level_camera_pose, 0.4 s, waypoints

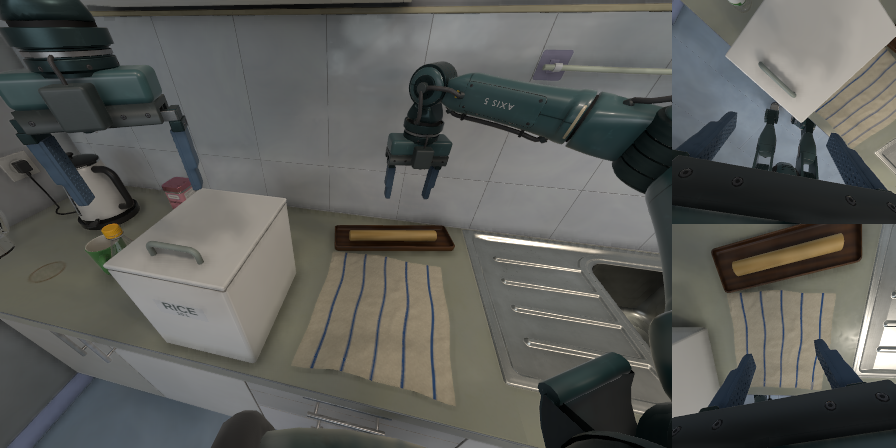R 154 282 476, -3 100 3, 100 3 1, 72. L -236 151 270, 0 100 0, 95 0 30, 110. Base. Camera 556, 0 61 79, 100 0 0
R539571369497600503600503501072 L441538317500600500595500530110 B500500500

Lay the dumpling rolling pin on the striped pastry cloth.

R540578377495600506596506473047
